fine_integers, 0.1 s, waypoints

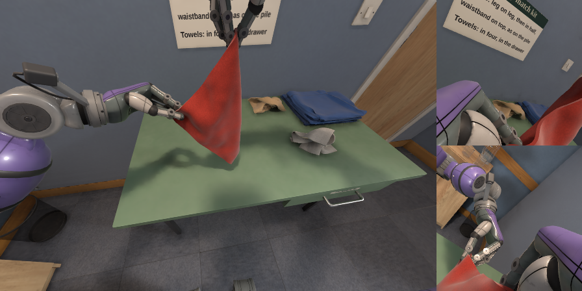R 482 -81 1177, 19 6 -98, 17 98 9, 0, tips 14 38 125, 23 48 125, 4 50 126, -13 47 122. L 467 35 1047, -20 -88 -42, -97 24 -3, 0, tips 14 -37 125, 22 -52 126, 4 -49 126, -12 -47 122. Base. Head -9 49. Camera 182 -12 1245, 65 -10 -75, -15 -99 0
48152,-8142,117665,2639,29434,1100,0,1351,3784,12511,2307,4832,12506,396,4964,12629,-1275,4691,12170,46719,3495,104686,12894,-16835,8607,0,1395,-3694,12544,2162,-5186,12614,411,-4927,12606,-1226,-4689,12169,0,0,0,-1516,8508

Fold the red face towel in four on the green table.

48052,-8420,116879,5833,29205,1145,0,1746,5768,11673,2011,3695,12082,473,4391,12215,-1270,4784,12162,46992,4593,105464,13808,-17541,8431,32,1697,-5943,11693,2012,-3834,12027,473,-4159,12188,-1225,-4758,12168,-2,21,0,-1646,8506
